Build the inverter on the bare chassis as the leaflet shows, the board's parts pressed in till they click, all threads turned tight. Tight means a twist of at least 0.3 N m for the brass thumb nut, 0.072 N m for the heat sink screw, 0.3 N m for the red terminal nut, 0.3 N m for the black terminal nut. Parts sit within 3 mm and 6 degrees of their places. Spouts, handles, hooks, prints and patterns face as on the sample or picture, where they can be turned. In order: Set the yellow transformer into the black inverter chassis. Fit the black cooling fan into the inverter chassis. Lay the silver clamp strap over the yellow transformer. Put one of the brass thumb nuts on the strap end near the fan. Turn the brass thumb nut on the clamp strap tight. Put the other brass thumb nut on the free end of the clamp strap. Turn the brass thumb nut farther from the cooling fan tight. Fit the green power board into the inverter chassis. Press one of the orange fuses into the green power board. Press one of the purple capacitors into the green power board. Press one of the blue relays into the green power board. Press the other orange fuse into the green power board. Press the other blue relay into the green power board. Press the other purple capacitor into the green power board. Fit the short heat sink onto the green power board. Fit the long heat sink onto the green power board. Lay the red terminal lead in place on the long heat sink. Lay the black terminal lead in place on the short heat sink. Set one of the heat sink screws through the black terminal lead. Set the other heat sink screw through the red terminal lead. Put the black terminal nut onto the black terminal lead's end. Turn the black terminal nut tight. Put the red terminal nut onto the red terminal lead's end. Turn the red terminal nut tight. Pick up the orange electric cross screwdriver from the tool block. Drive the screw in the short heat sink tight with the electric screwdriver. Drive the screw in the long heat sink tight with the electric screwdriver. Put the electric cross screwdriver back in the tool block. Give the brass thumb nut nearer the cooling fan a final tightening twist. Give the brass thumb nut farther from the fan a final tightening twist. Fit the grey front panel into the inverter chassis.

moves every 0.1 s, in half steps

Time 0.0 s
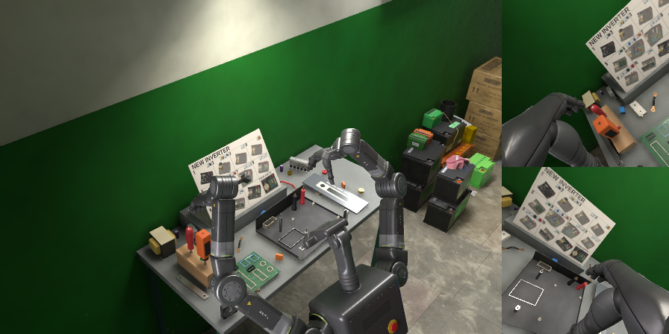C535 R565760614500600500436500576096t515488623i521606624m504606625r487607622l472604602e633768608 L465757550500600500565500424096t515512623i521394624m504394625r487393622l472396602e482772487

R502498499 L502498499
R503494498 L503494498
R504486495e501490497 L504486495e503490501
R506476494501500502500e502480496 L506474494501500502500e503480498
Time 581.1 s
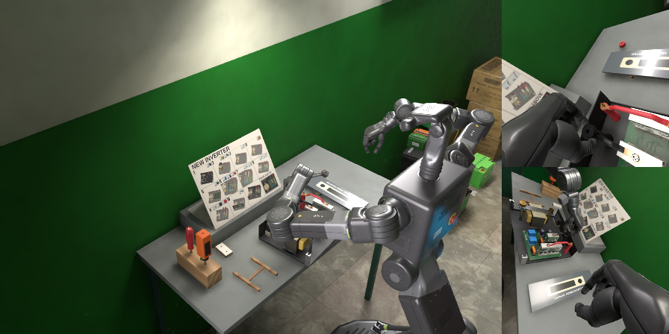C535 R628772675500600500400500500007t515531624i515562625m506543574r490540566l479539560e728733664 L547813646500600500521500402013t515474625i515435626m507457574r490459566l479461560e526763547

L498500497500504500500t500491498i501506498m500500499r500500499l500500499
L500498496500518500500t501485496i502511496m500500497r500500497l500500497
L500498496500534500500t501482495i502515495
L499498498502554499500t501484495m500500497r500500497l501500497
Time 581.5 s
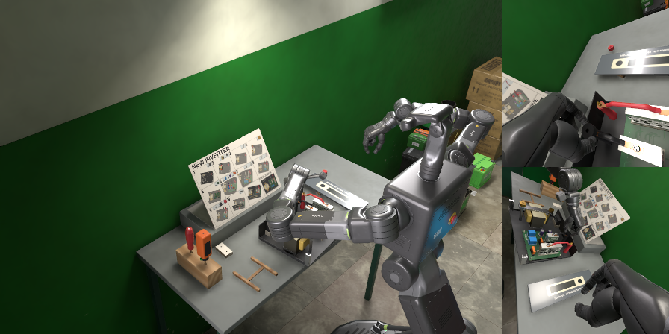C535 R628772676500600500400500500007t515531624i515562625m506543574r490540566l479539560e728733664 L547813646500600499503499400009t516471624i515435625m507457572r490459563l479461557e525763546

L499498498502570499500m500500497r500500497l501499497e495482503
L499498498500578500500t500485496m500500497
L499498498500580500500m500500497r500500497l500500498
L499496498502582499500t499486496m500500497l500500498
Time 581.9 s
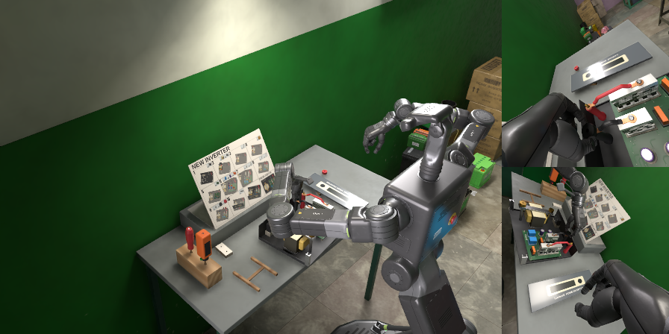C535 R629772676500600500400500500007t515531624i515562625m506543574r490540566l479539560e728733664 L546813646500600499448499414009t517470624i515435625m507457568r490459560l479460554e526761549

L499498498502584499500m500500497r500499497l500500498
L501498497500588500500
L501498497501590502500t498486496m500500497r500499498l500499498
L501498497500582500500
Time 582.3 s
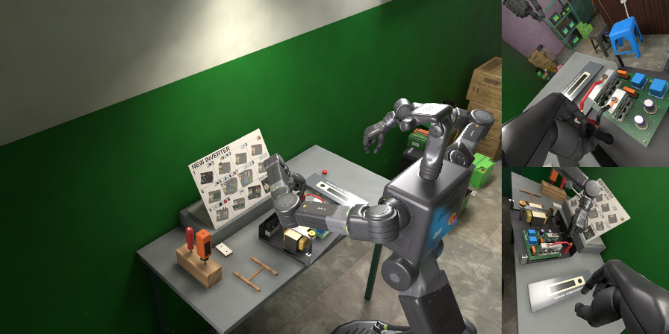C535 R628772676500600500400500500007t515531624i515562625m506543574r490540566l479539560e728733664 L547813646500600500411500455009t517470624i515435625m507457565r490459557l479460552e533761563

L501498497500566500500
L500496496500544500500m500499499r499499499l500499499
L500496496500522500500
hold
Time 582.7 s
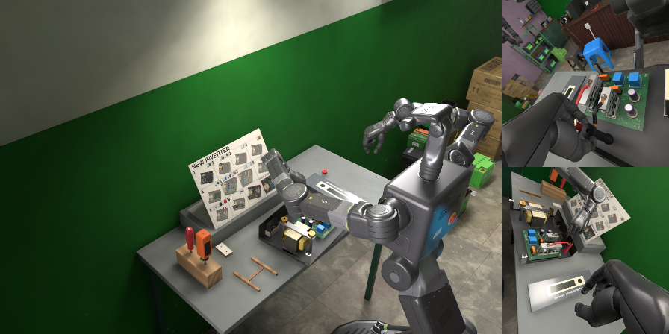C535 R628772676500600500400500500007t515531624i515562625m506543574r490540566l479539560e728733664 L547813646501600500401501488010t516470624i515435625m507456563r490458556l478459551e540759573

L500498496499502503500
hold
L499496498
hold
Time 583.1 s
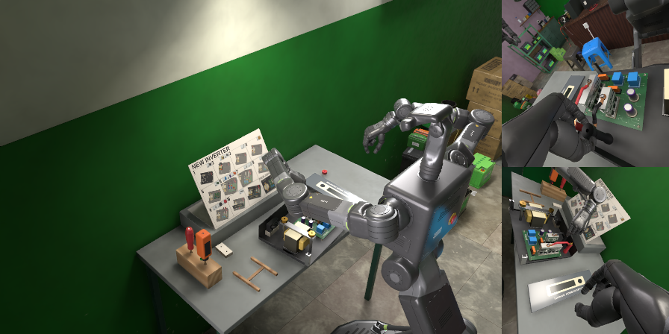C535 R628772676500600500400500500007t515531624i515562625m506543574r490540566l479539560e728733664 L547813646500600500401500489010t516470624i515435625m507456563r489458556l478458551e540759574

hold
Lt499492498i502510498
L499498498500496500500t500499500i500502500
L501498497500488500500t500501500i500499500
L500498496500476500500t500502500i500499500e476504470
